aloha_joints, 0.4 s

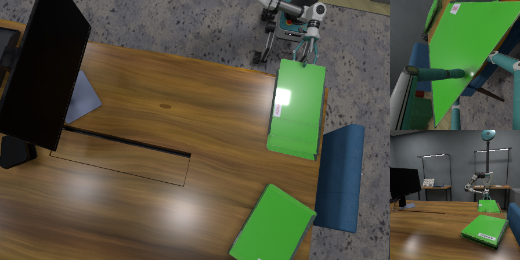R joints 56 32 -101 113 -30 -86 -77, 631 -20 29, 96 1 -30, -30 0 -96, 49, tips 0 13 188, 34 22 199, -34 22 200. Torso joints 258. Base. Camera 1437 -444 1418, -24 -5 -97, -21 98 1
[0.976, 0.554, -1.764, 1.966, -0.518, -1.495, -1.349, 0.28, 0.000, 0.013, 0.188, 0.034, 0.022, 0.199, -0.034, 0.022, 0.200, 0.258, 0.000, 0.000, 0.000]

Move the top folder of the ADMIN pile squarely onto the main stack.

[0.976, 0.554, -1.764, 1.966, -0.518, -1.495, -1.349, 0.34, 0.000, 0.032, 0.177, 0.033, 0.019, 0.199, -0.034, 0.019, 0.199, 0.258, 0.000, 0.000, 0.000]
